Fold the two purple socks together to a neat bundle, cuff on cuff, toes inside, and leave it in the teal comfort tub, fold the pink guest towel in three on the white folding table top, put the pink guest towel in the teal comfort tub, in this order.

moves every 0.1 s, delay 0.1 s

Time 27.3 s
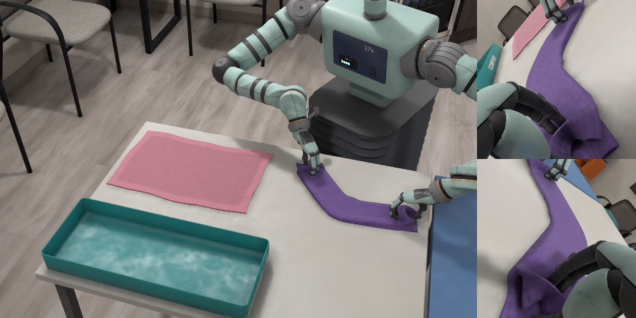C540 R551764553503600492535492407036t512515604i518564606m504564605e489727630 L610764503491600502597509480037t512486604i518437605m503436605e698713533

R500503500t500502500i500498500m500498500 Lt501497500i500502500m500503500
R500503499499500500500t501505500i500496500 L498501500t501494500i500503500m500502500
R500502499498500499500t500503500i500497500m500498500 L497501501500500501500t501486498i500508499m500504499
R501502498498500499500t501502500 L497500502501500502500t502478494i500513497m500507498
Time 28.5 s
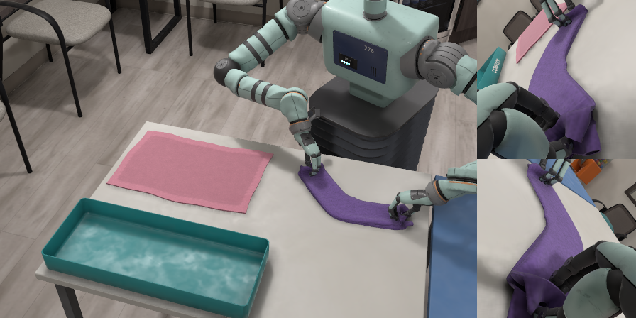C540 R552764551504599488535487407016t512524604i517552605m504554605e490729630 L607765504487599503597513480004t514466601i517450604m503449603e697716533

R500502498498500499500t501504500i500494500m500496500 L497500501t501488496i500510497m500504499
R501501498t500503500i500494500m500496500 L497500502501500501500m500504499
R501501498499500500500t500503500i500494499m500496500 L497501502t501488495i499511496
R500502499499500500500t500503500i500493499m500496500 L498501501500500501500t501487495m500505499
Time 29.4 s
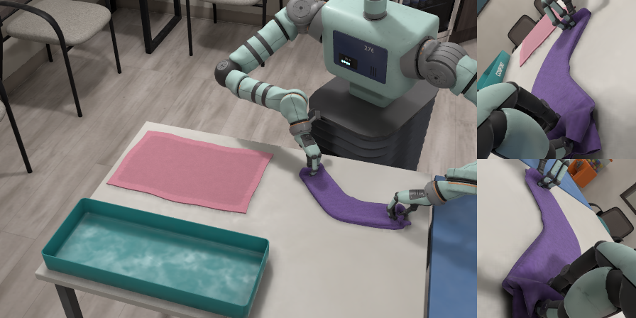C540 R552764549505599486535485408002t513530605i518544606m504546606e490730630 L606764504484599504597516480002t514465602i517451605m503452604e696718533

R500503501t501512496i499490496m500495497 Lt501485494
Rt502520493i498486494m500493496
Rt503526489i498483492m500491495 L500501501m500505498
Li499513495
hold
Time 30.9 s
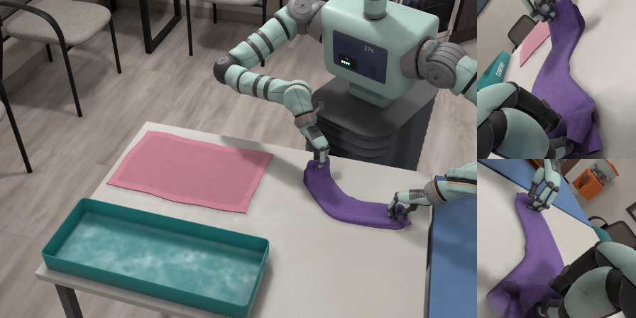C540 R557750541507599486545484412000t512531605i517543606m502544606e490721620 L606764504484599504597516480001t514465603i518451605m503453604e696718533

R517499469500488499500
R515509472498489499500
R512515478496491498500
R508515486496494498500t503521492i499485494m502494497
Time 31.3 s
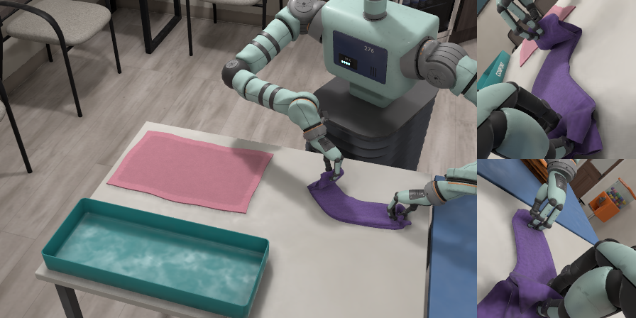C540 R564751528510599487559483421000t512531605i518543606m502544606e497717609 L606764504484599504597516480001t514465603i518451605m503453604e696718533

R504510493497497498500t501506497i500500499m501505499
R501504498498498499500t500489500i501516501m501513500
Rt501482500i501520500m500518500
R499499501500500500500t500480500i501520499m500515500
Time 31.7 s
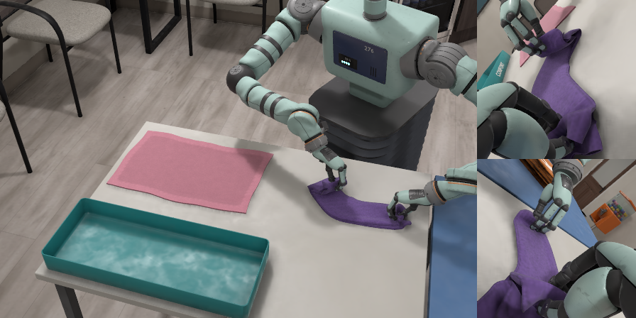C540 R566755525513598484563479425010t512528604i517550606m503552605e501721607 L606764504484599504597516480001t514465603i518451605m503453604e696718533

R497499500t500488500m500511500
R495499499
R494499499t500499500
R493500499
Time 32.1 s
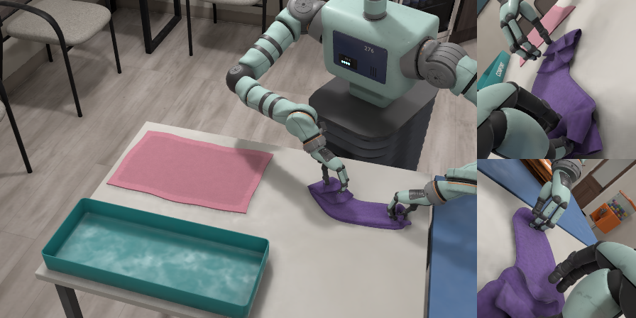C540 R564755525513598484562479425040t512512605i518566605m503565605e500721607 L606764504484599504597516480001t514465603i518451605m503453604e696718533

R494501498
R497502496
R502503493
R508502489
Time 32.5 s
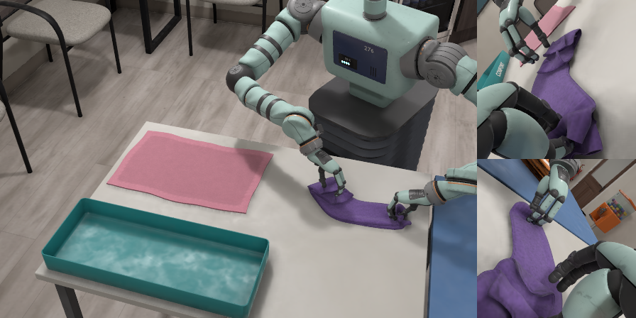C540 R563757523513598484562479425041t512512605i518566605m503566605e500721607 L606764504484599504597516480001t514465603i518451605m503453604e696718533

R512500486
R514499485
R515499484
R516498484
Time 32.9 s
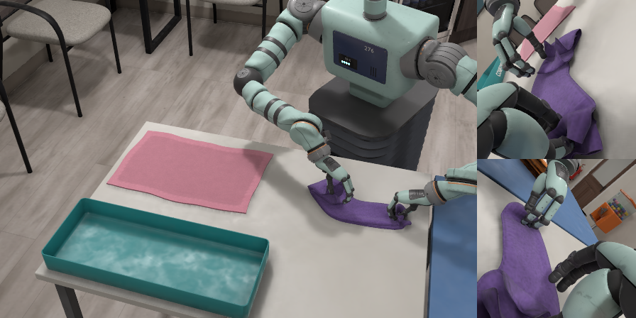C540 R568757516513598484563480425041t512513605i518566605m503566605e506721602 L606764504484599504597516480001t514465603i518451605m503453604e696718533

R516498484
R516497484
R516495485
R507486496
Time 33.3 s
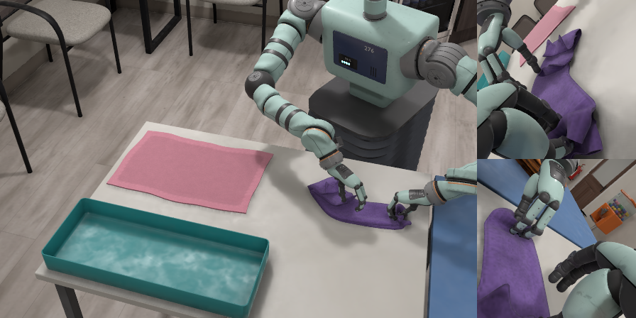C540 R575757509513598484563480425041t512513605i518566605m503566605e515719595 L606764504484599504597516480001t514465603i518451605m503453604e696718533

R492471512
R483465521
R484470520
R490480514
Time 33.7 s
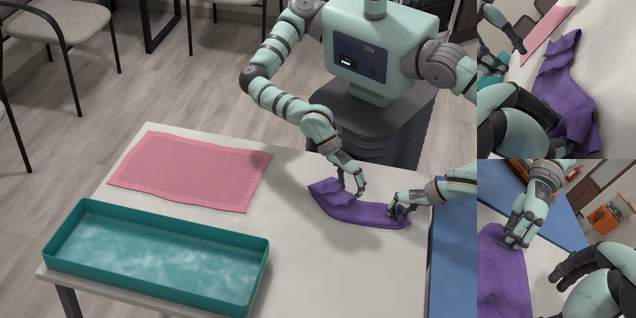C540 R572746513513598484562479425040t512513605i518566605m503566605e510715596 L606764504484599504597516480001t514465603i518451605m503453604e696718533

R496490507
hold
hold
hold
hold
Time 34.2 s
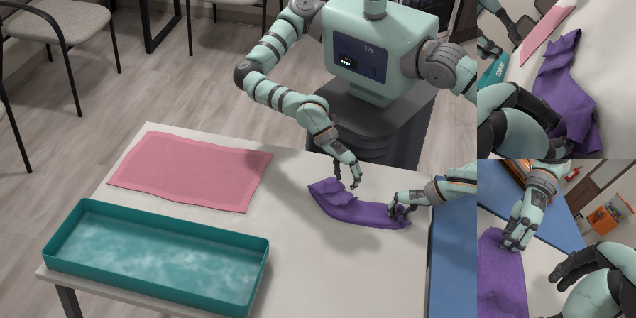C540 R570742515513598484562479425040t512513605i518566605m503566605e506712598 L606764504484599504597516480001t514465603i518451605m503453604e696718533

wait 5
R499500502
R494504511
R488510522
R482516531
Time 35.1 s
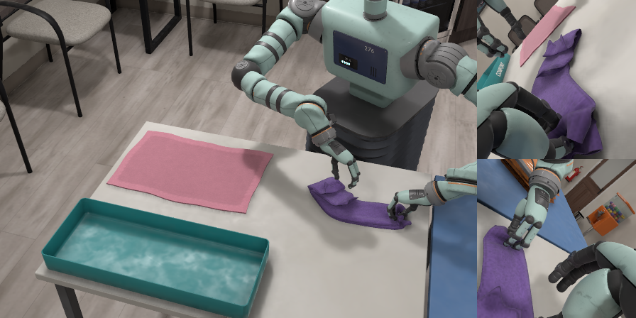C540 R568744518513598484562479425041t512513605i518566605m503566605e505713599 L606764504484599504597516480001t514465603i518451605m503453604e696718533

R480521535
R487524524
R496523509
R505514495
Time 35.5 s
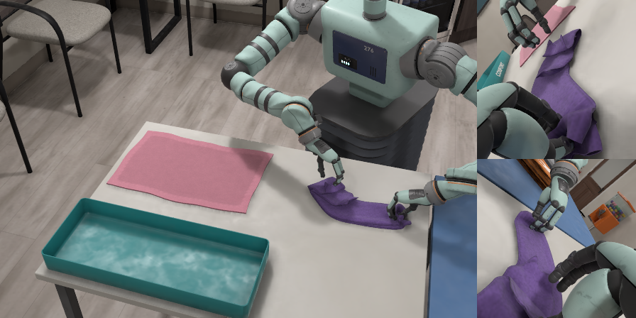C540 R562754529513598484562479425041t512513605i518566605m503566605e497720611 L606764504484599503597516480001t514465603i518451605m503453604e696718533

R512505486
R516500482
R516498482
R516498482
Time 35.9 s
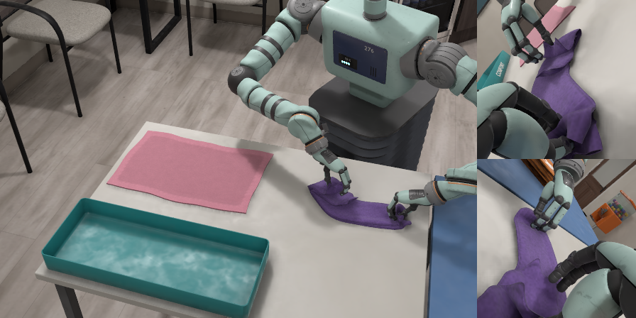C540 R567757523513598484563479425041t512513605i518566605m503566605e502722607 L606764504484599504597516480001t514465603i518451605m503453604e696718533

R515498482
R515498482
R513495484
R503481497
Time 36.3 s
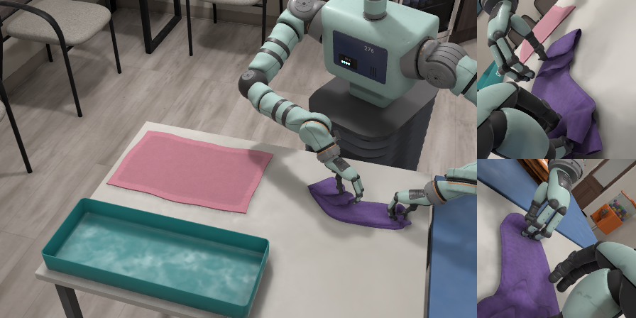C540 R574756515513598485563480425041t512513605i518566605m503566605e510721599 L606764504484599504597516480001t514465603i518451605m503453604e696718533

R493467510
R488465515
R489471515
R493484509
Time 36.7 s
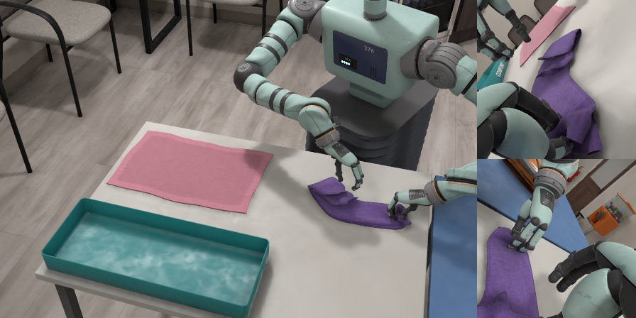C540 R571744518513598484562479425040t512513605i518566605m503566605e506715599 L606764504484599504597516480001t514465603i518451605m503453604e696718533

R498494503
R500498501
hold
R499499502 L500499501
R493497509501500500500 L497489503500501499500
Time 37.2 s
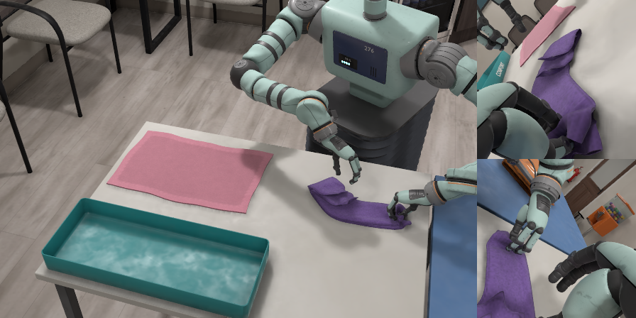C540 R570742519513598484562479425040t512513605i518566605m503566605e504713600 L606764504484599504597516480001t514465603i518451605m503453604e696718533

R486495517501499501500 L493477505500503499500
R480494523502499501500 L490467507500505500500m501505498
R478495527502500502500 L489462509500506500500
R477495529502499502500 L485464511500508500500
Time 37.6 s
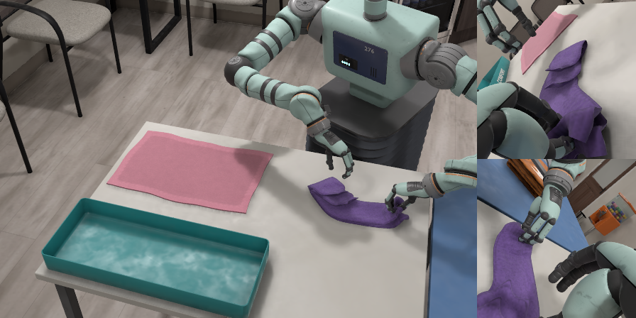C540 R564740525512598486563481425040t512513605i518566605m503566605e498712605 L603756505485599504596516476000t514465603i518451605m503454604e695712529

R475494530503499502500 L481468512500510501500
R474494530503499502500 L476474514500512501500
R474494530503499502500 L473480516500513500500
R474494531503499502500 L473484517500513500500
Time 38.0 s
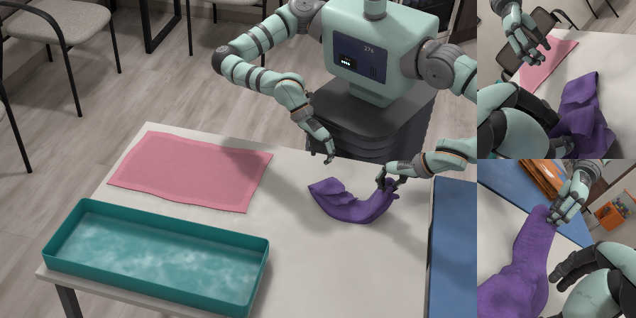C540 R553738538509599489564485425040t512513605i518566605m503566605e488709616 L594743510486599506591516462000t515465603i518451605m504454604e689705522

R474494531503499502500 L474488516500513500500t500483493
R474494531503499502500 L475495516500513501500
R474493531503499502500 L475501516500513501500
R474493531503500502500 L476506515500512500500i499515494m500505497
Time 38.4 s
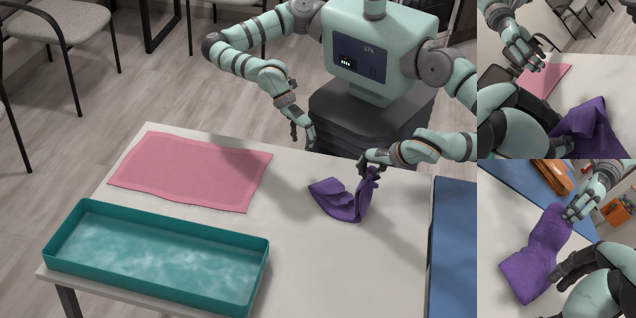C540 R542736551506600492566490425040t512513605i518566605m503566605e480704629 L583738517487599509582515444000t515465603i518451605m504454604e676708513

R474494530504500502500 L477509514500511500500
R476495528503499502500 L480511513501510501500
R478495526502499501500 L483513511501508502500t500483492
R480495523502499501500 L486516510501507502500m500505498
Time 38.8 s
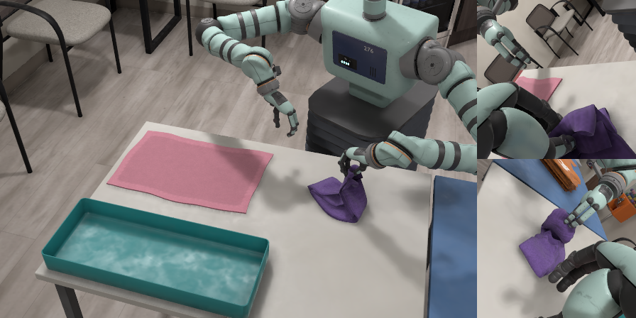C540 R530734563503600496566495425040t512513605i518566605m503566605e476700644 L573743523489599512571516431000t515465603i518451605m504454604e663715509

R482495522503499502500 L488518509501507502500
R483495521 L489518507501506501500t499492496i499508496m500499499
R485495519502500501500 L490515506501505501500t498509501i500494500m500488501
R491497512 L495508504t497521501i500484500m500483501
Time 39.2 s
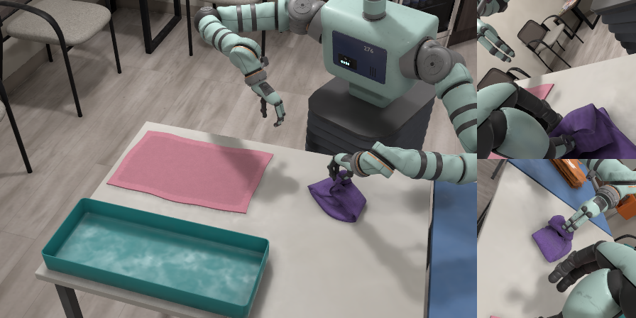C540 R522732573501600499567498426040t512513605i518566605m503566605e475696655 L567751526488598515563519424000t516465603i518451605m504454604e655723509

Lt497523501i500483500
L501498500m500489501
R501499500 L501497499t500507500i500495500m500494500
L499498497
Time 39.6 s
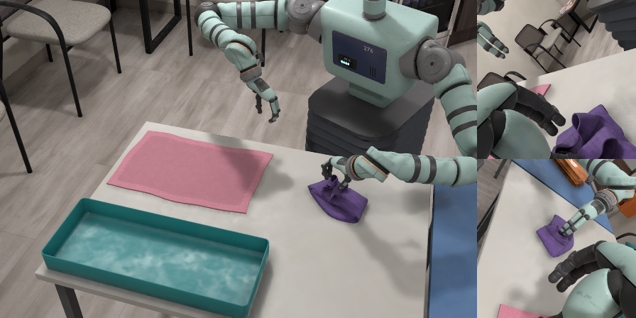C540 R519732576501600500567500426040t512513605i518566605m503566605e475694659 L565753527488598516561520423037t512485604i518435605m504437605e654724510

L497499495
L496500495
L496501496
L496502499
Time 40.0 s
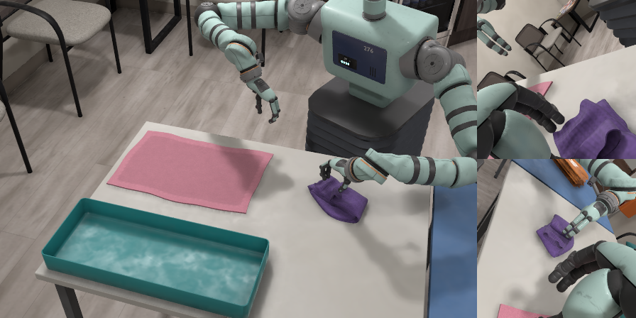C540 R519732576501600500567500426040t512513605i518566605m503566605e475694659 L564753525488598516561520423041t513487604i518434605m504434605e652724509

L495503504
L491502511
L488500516
L487498519
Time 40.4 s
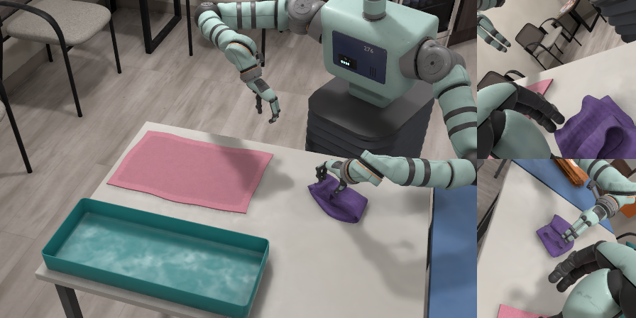C540 R519732575501600500567500426040t512513605i518566605m503566605e475694659 L561755526488598516561520423041t513487604i518434605m504434605e649726510

L488497520
L488497521
L487497521
L487496521
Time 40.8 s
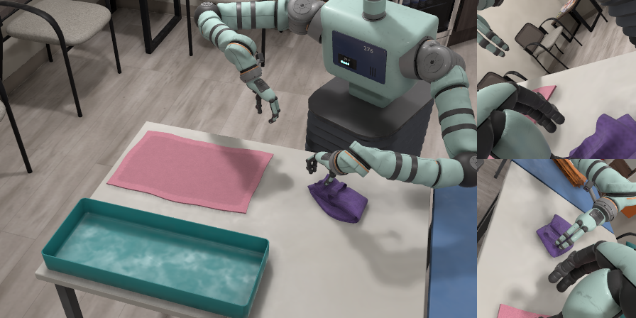C540 R519732576501600500567500426040t512513605i518566605m503566605e475694659 L555755534488598515561519423041t513487604i518434605m504434605e644728510

L488493521
L490479517
L493464512
L496462509e487485493
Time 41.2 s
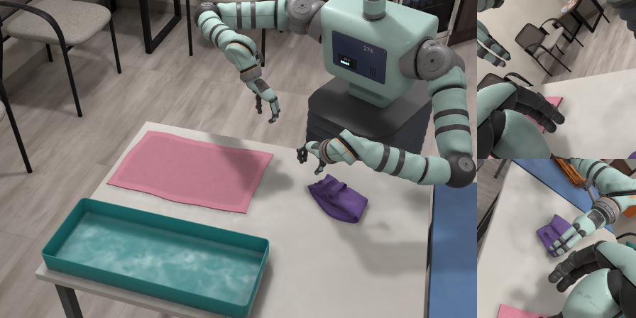C540 R519732576501600500567500426040t512513605i518566605m503566605e475694658 L549750543488598515561519423041t513487604i518434605m504434605e637727509

L497468506
L499481502
hold
hold
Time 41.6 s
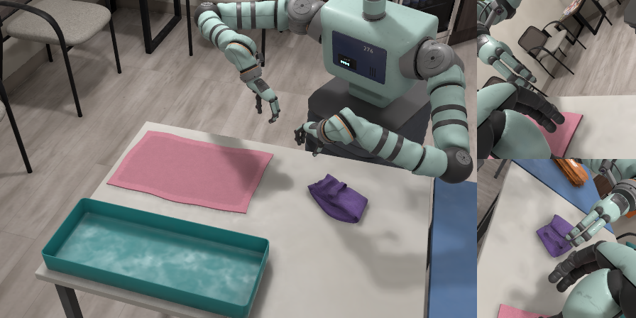C540 R519732576501600500567500426040t512513605i518566605m503566605e475694658 L547738545488598515561519423041t513487604i518434605m504434605e633721507

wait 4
R501499500
hold
hold
hold
L511502493501500501500
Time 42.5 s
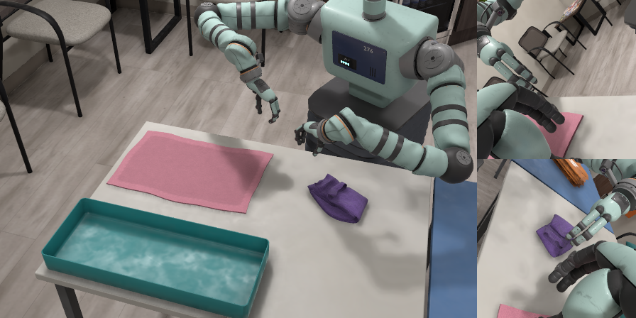C540 R519732575501600500567500426040t512513605i518566605m503566605e475694658 L547738545488598516561520423041t513487604i518434605m504434605e633721507

L521506485502500502500
L529510478502500502500
L534513472503501502500
L537515470503501502500
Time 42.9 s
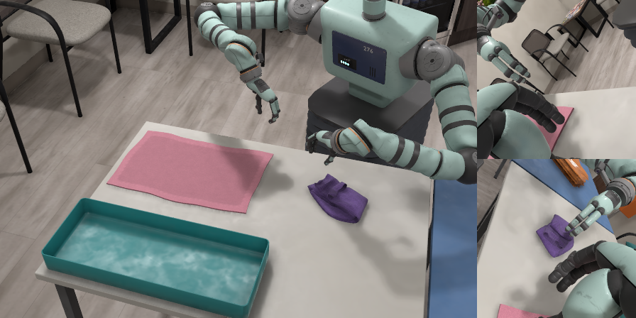C540 R519732575501600500567500426040t512513605i518566605m503566605e475695658 L557741537485597518560523424041t513487604i518434605m504434605e643722507

L535516472502500502500
L526519479502500501500
L515522489
L505520498
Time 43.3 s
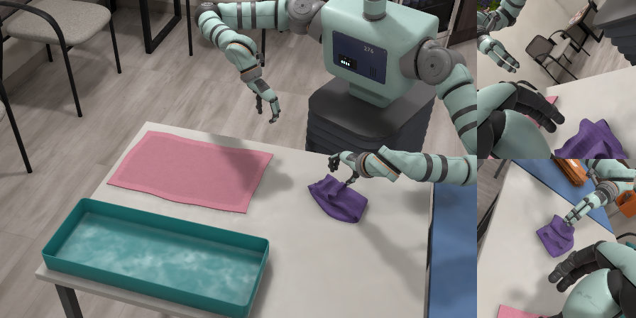C540 R519732575501600500567500426040t512513605i518566605m503566605e475695658 L570750527482596522559528425041t513487604i518434605m504434605e659724511

L497516505
L492509510
L489501514
L487496514
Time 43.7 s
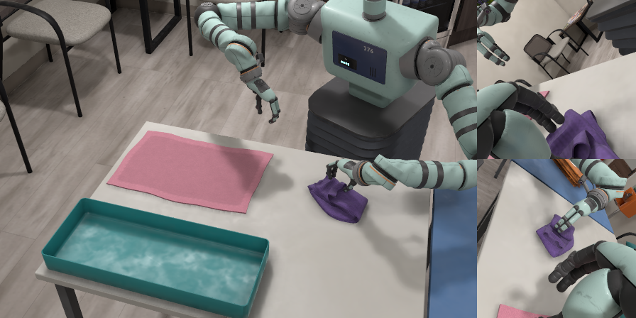C540 R519732575501600500567500426040t512513605i518566605m503566605e475695658 L568756529483596522559528425041t513487604i518434605m504434605e659728513

L486495513
L486494512
L486494511
L486494511
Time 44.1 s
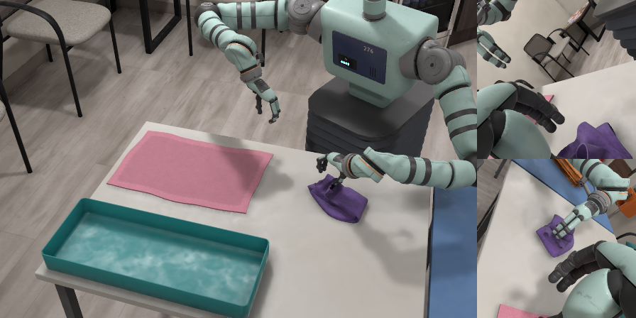C540 R519732575501600500567500426040t512513605i518566605m503566605e475695658 L562754534483596522559528424041t513487604i518434605m504434605e653730512

L485494513
L485495515
L486492516
L488480515
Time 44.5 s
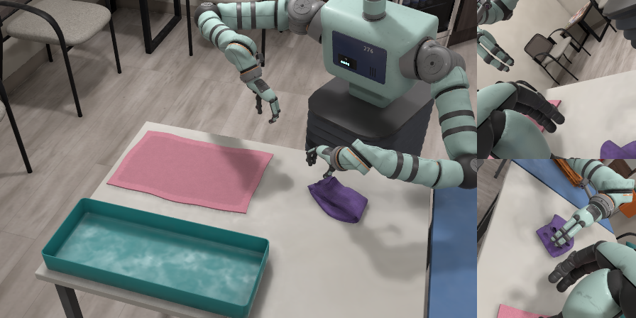C540 R519732575501600500567500426040t512513605i518566605m503566605e475695658 L555753540483596522559528424041t513487604i518434605m504434605e646730512

L490468513e483491494
L493466511
L496471508
L498482504
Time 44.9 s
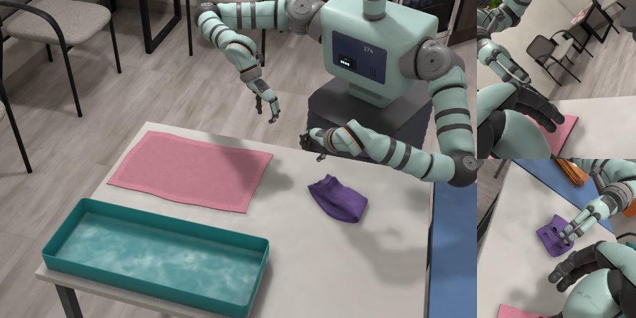C540 R519732575501600500567500426040t512513605i518566605m503566605e475695658 L550740545483596522559527424041t513487604i518434605m504434605e639727509

hold
hold
hold
B501498499
B505491497
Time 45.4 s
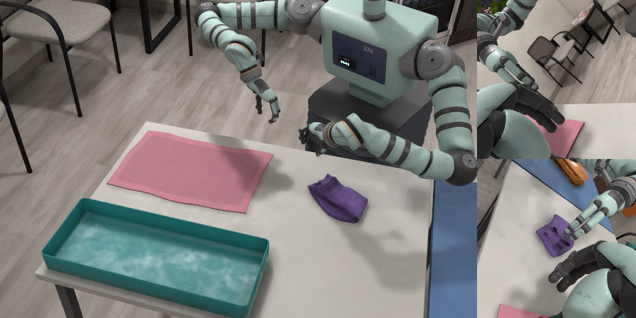C540 R519732575501600500567500426040t512513605i518566605m503566605e475695658 L550738545483596522559528424041t513487604i518434605m504434605e638724508

B510482494
B515472490
B520463487
B524456485
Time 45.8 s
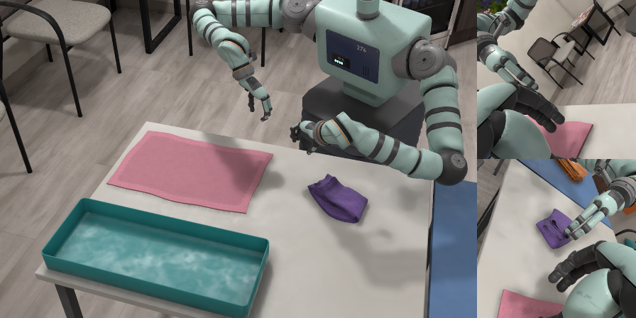C540 R511732579500600500566500425040t512513605i518566605m503566605e467695663 L541738548483596523558528424041t513487604i518434605m504434605e627724509

B527450483
B529446481
B531444480
B531443480
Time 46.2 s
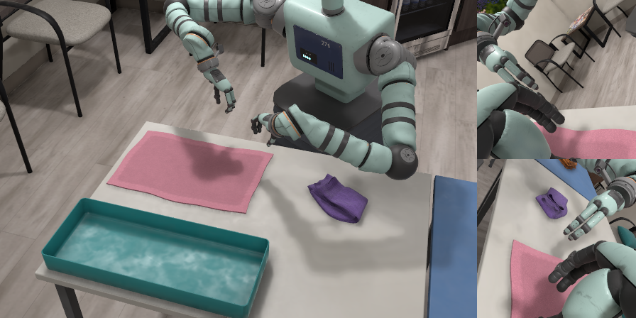C540 R484732590501600500562500421040t512513605i518566605m503566605e445695676 L513738558484596523554528421041t513487604i518434605m504434605e597724515

B530443481
B529445481
B527450482
B524456485
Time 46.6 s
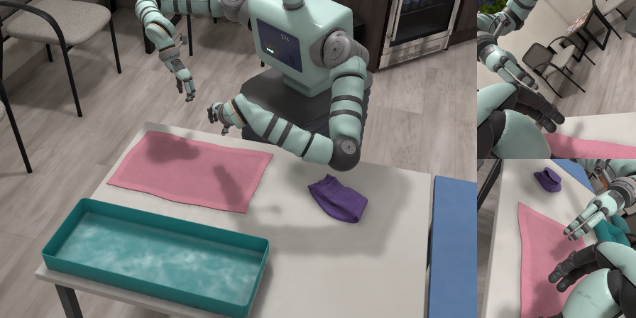C540 R454732605501600500557500418040t512513605i518566605m503566605e421694693 L481738572486596524549528417041t513487604i518434605m504434605e563724523

B520463487
B516471490
L504498499 B511480493
B505490497
